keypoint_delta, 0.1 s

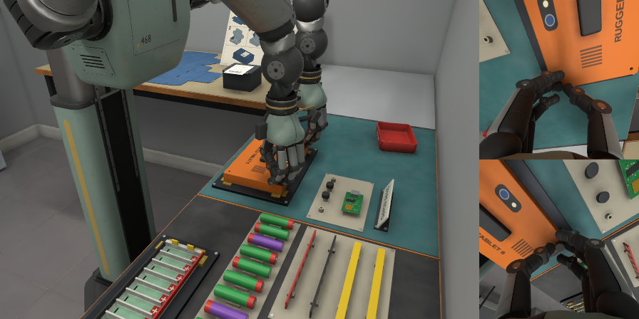R 79 414 647, 2 100 -1, 55 -2 -83, 14, tips 0 -15 144, 23 4 145, 0 17 148, -23 1 144. L 160 414 827, 2 100 -2, -72 3 69, 14, tips 0 15 144, 23 -1 145, 0 -17 147, -23 -5 145. Base. Camera 467, -1 50 86, 100 1 0

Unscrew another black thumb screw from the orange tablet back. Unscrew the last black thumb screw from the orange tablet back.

R500500500495500508505500492t500494500i500508501m500505499r500508501 L500500500494500505507500493t500506500i500492501m500494500r500492501 B500500500
